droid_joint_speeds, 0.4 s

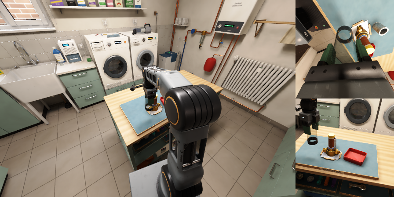R joints 3 9 98 0 72 -92, 478 -20 230, 0 0 -100, 100 -2 0, 57. Torso joints 470. Camera 20 140 656, 72 -24 -66, -31 -95 0

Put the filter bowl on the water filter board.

[-0.06, 0.14, 0.46, -0.01, -0.59, 1.00, 0.49, 0.000]
